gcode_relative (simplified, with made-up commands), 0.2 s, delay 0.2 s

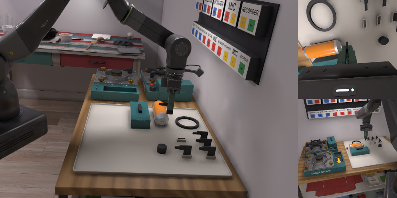R 395 -510 110, 0 -1 -100, -92 -39 1, 5. Base. Camera -517 -817 532, 85 37 -39, 43 -90 10

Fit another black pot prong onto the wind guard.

G91 G1 X37.0 Y42.0 Z6.0 A0.1 B0.2 C-3.1 S0.0
